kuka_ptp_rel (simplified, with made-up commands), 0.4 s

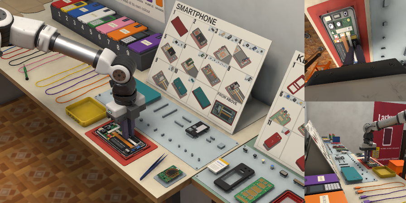R joints -38 103 107 109 83 70 37, 697 -112 23, 0 1 -100, 96 -27 0, 11. Torso joints 619. Camera -232 -897 949, 67 49 -56, 57 -82 -5

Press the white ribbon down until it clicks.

PTP_REL {A1 -0.64, A2 1.40, A3 -1.76, A4 0.52, A5 -1.65, A6 1.14, A7 0.33}
GRIP(10.7)
